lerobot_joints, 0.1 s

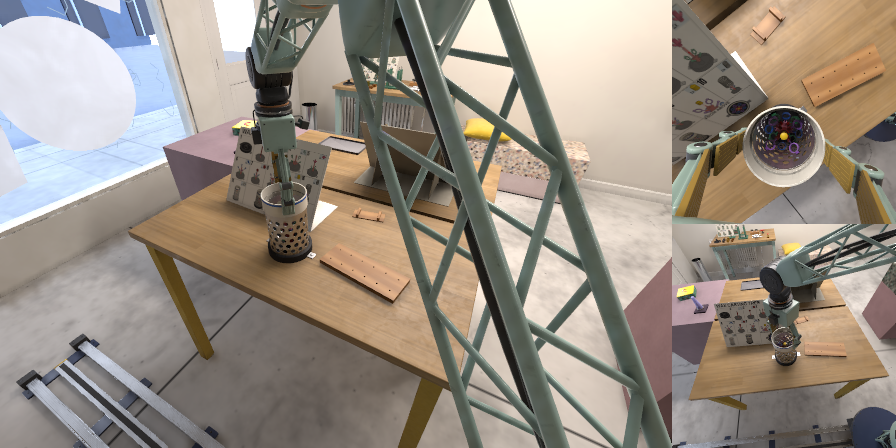R joints -26 38 81 0 62 98, 811 376 200, 0 0 -100, -95 -31 0, 131. Torso joints 56. Base. Camera 67 212 651, 80 1 -59, 2 -100 0
{"j1.pos": -25.7, "j2.pos": 37.7, "j3.pos": 80.6, "j4.pos": -0.1, "j5.pos": 61.9, "j6.pos": 97.9, "grip.pos": 74, "t1.pos": 56.1, "forward.pos": 0.0, "left.pos": 0.0, "turn_left.pos": 0.0}

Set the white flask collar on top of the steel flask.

{"j1.pos": -25.7, "j2.pos": 37.7, "j3.pos": 80.9, "j4.pos": 0.0, "j5.pos": 61.5, "j6.pos": 97.9, "grip.pos": 69, "t1.pos": 56.1, "forward.pos": 0.1, "left.pos": 0.1, "turn_left.pos": 0.0}
